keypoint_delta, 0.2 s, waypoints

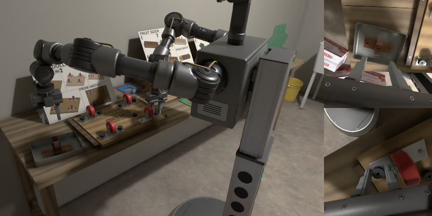R -6 708 1236, 0 100 0, -88 0 -48, 31. L -442 578 926, 0 100 0, 86 0 52, 52. Base. Camera 751, 2 48 88, 100 -4 0

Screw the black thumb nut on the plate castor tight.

R500500500484500503516500496 L500500500 B500500500
